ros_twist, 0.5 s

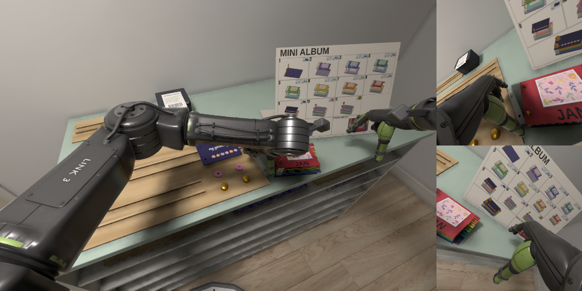R 521 -366 897, 0 0 -100, 98 19 0, 96, tips 15 -12 123, 23 104 125, 6 106 126, -10 40 66, -22 39 59. L 490 -88 833, 5 -9 -99, -89 -46 -1, 68, tips 15 10 123, 15 -103 124, 6 -44 75, -10 -40 66, -21 -39 59. Base. Head 6 46. Camera 103 5 1276, 69 7 -72, 10 -100 0

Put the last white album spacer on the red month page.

right_twist: {linear: {x: 0.000, y: 0.000, z: 0.000}, angular: {x: 0.00, y: 0.00, z: 0.00}}
right_gripper: {position: 0.096}
right_thumb: {thumb_x: 0.000, thumb_y: 0.000, thumb_z: 0.000}
right_index: {index_x: 0.000, index_y: 0.000, index_z: 0.000}
right_middle: {middle_x: 0.000, middle_y: 0.000, middle_z: 0.000}
right_ring: {ring_x: 0.000, ring_y: 0.000, ring_z: 0.000}
right_little: {little_x: 0.000, little_y: 0.000, little_z: 0.000}
left_twist: {linear: {x: -0.001, y: 0.000, z: -0.024}, angular: {x: 0.00, y: 0.00, z: 0.00}}
left_gripper: {position: 0.069}
left_thumb: {thumb_x: 0.003, thumb_y: 0.002, thumb_z: 0.000}
left_index: {index_x: 0.000, index_y: 0.000, index_z: 0.000}
left_middle: {middle_x: 0.000, middle_y: 0.000, middle_z: 0.000}
left_ring: {ring_x: 0.000, ring_y: 0.000, ring_z: 0.000}
left_little: {little_x: 0.000, little_y: 0.000, little_z: 0.000}
cmd_vel: {linear: {x: 0.000, y: 0.000}, angular: {z: 0.000}}
head: {pan: 0.00, tilt: 0.00}
